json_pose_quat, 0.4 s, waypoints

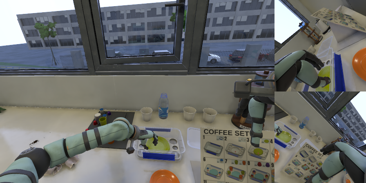R 457 -97 1185, 0 0 -100, 100 0 0, 81, tips 13 -10 103, 18 89 104, 3 90 105. L 586 169 888, 17 -16 -97, -70 68 -23, 30, tips 13 -18 104, 18 -60 105, 4 -60 105. Base. Camera 154 36 1393, 83 36 -43, 38 -92 -5
{"right": {"position": [0.457, -0.097, 1.185], "rotation": [0.000, -0.708, -0.707, 0.001], "gripper": 0.081, "thumb": [0.013, -0.010, 0.103], "index": [0.018, 0.089, 0.104], "middle": [0.003, 0.090, 0.105]}, "left": {"position": [0.586, 0.169, 0.888], "rotation": [0.049, -0.388, 0.914, -0.106], "gripper": 0.030, "thumb": [0.013, -0.018, 0.104], "index": [0.018, -0.060, 0.105], "middle": [0.004, -0.060, 0.105]}, "base": [0.000, 0.000, 0.000]}

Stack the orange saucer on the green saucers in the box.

{"right": {"position": [0.457, -0.097, 1.186]}, "left": {"position": [0.509, 0.143, 0.848], "rotation": [0.041, -0.377, 0.921, -0.096], "index": [0.018, -0.059, 0.105], "middle": [0.004, -0.059, 0.105]}, "base": [0.000, 0.000, 0.001]}
